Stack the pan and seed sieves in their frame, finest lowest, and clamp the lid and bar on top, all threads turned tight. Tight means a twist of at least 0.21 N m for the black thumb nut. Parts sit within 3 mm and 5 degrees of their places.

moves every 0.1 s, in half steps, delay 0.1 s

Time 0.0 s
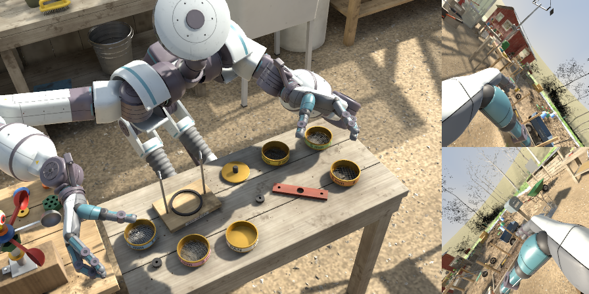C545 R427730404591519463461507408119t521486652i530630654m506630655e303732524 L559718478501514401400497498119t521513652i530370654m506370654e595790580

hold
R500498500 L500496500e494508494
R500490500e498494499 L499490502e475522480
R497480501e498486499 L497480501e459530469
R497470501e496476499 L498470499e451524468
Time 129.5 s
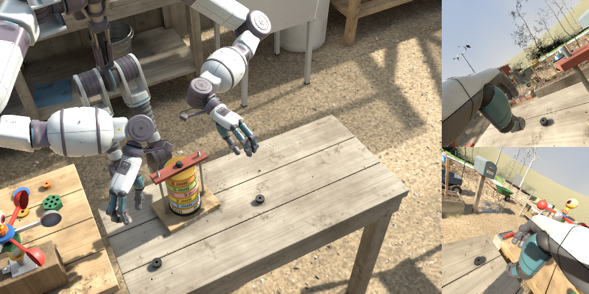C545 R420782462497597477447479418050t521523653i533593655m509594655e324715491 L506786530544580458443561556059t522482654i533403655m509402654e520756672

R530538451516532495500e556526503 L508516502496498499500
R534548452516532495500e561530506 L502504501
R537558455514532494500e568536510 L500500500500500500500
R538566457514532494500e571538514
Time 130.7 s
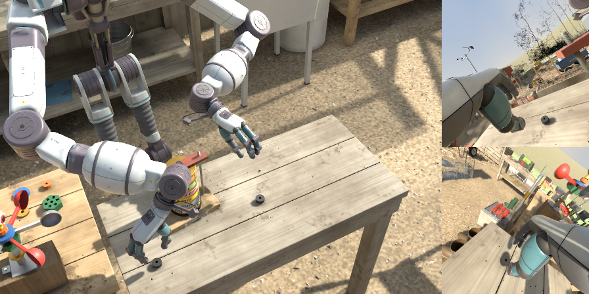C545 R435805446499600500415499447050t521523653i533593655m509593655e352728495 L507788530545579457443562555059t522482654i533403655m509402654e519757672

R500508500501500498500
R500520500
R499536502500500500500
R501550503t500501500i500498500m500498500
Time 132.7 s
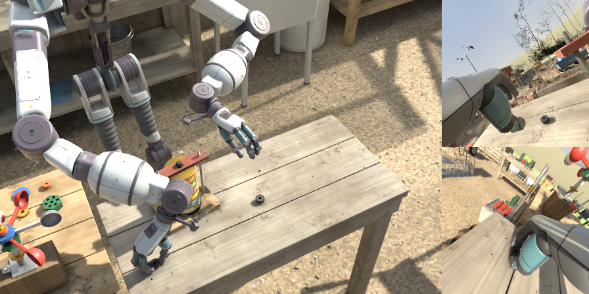C545 R434821446500600499415500447022t523539651i534581654m508581653e354735499 L507788530545579458443562555059t522482654i533403655m509402654e519757672

Rt503531488i498483495m500484495
R500496500
R501486498m500484494
R500466500500498500500
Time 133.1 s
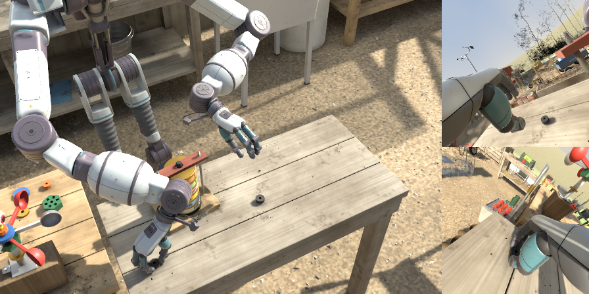C545 R434820446500600500415500447020t523540651i535580654m509581654e354735498 L507788530545579458443562555059t522482654i533403655m509402654e519757672

R501442504500492500500
R501432509500482500500e469464480
R502440513502472501500e462462480
R501452517502464501500e457466483
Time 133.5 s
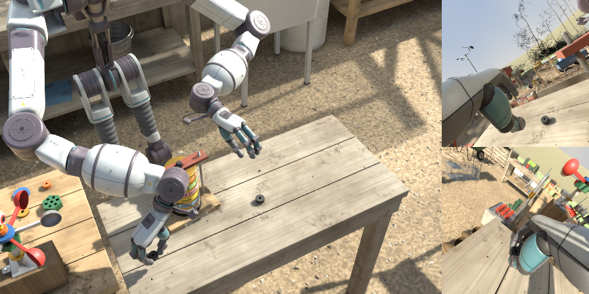C545 R434808448500600499422500437020t523540651i535580654m509581654e348728495 L507788530545579457443562554059t522482654i533403655m509402654e519757672

R502456520502462501500e455470484
R502454520500462500500e456468486
R502456520500462500500e456470486
R503454518501460498500e455468488
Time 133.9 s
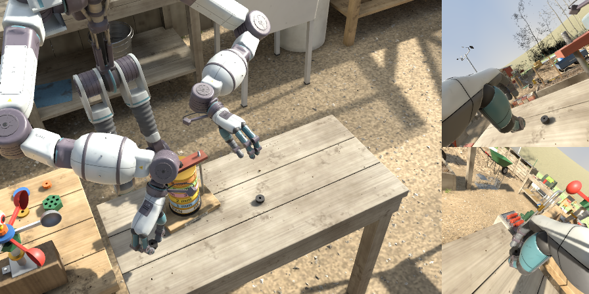C545 R435798451500600499443499418020t523540651i535580654m509581654e339722492 L507788530545579457443562554059t522482654i533403655m509402654e519757672

R502456520503460499500e457470491
R501454517502462501500e459468491
R501454517502462501500e461468492
R502458520502462501500e458470493
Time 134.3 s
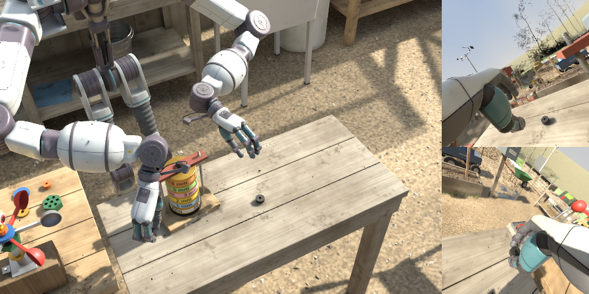C545 R435789455499600500468500405020t523540651i535580654m509581654e331715490 L507788530544579458443562555059t522482654i533403655m509402654e519757672

R503454518501462498500e458468495
R503454518501462498500
R502456520503462499500
R503454518503462499500
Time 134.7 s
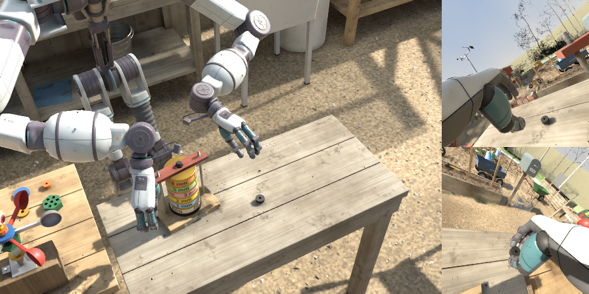C545 R436780459500600500495500400020t523540651i535580654m509581654e322709489 L507788530545579457443562555059t522482654i533403655m509402654e519757672

R503454518500462500500
R500456519500462500500
R500454519501462498500t501530489m499484493e460466500
R502454520503460499500
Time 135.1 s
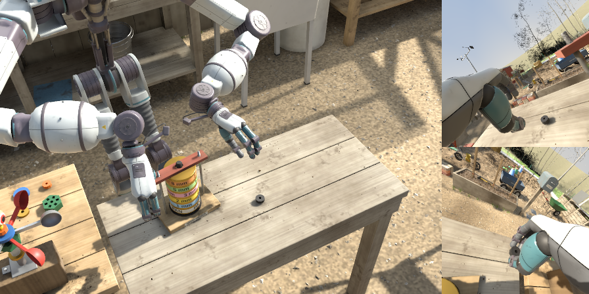C545 R436770463500600499523499403020t523540651i535580654m509581654e315703489 L507788530545579457443562555059t522482654i533403655m509402654e519757672

R502456520503460499500
R504460522503462499500
R502464521500462500500
R502466526500462500500
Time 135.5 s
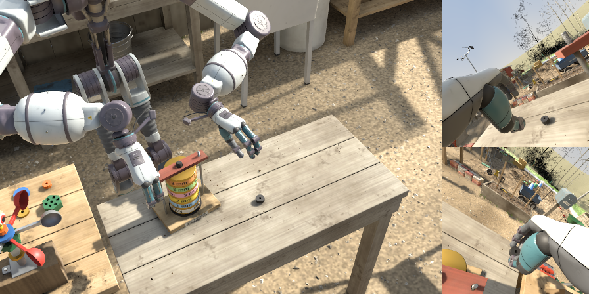C545 R437761468500600500549500413020t523540652i535580654m508581653e308698490 L507788530545579457443562555059t522482654i533403655m509402654e519757672

R501472530501462498500
R502476534503462499500e475480505
R501482536502462501500e478480504
R505484539503462499500
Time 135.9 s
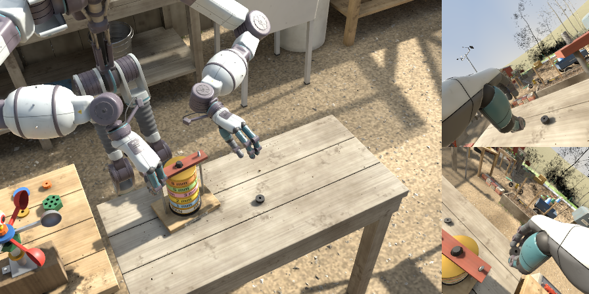C545 R438756474500600499571500430020t523540652i535580654m508581653e303695491 L507788530545579457443562554059t522482654i533403655m509402654e519757672

R504492543503462499500
R504494543501462498500
R503496545500462500500
R502498547502462501500
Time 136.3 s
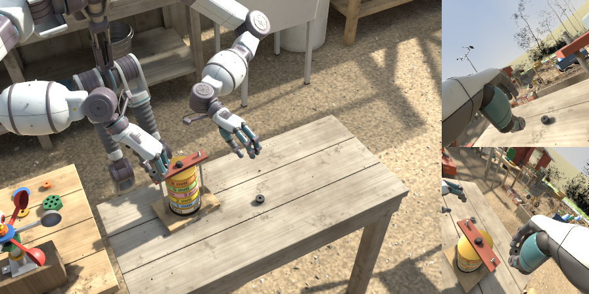C545 R438755484500600499588500452020t523540652i535580654m508581653e300694492 L507788530545579457443562555059t522482654i533403655m509402654e519757672

R504500543502466501500
R503500532503474499500
R502500521503482499500e498492499
R500500513500490500500
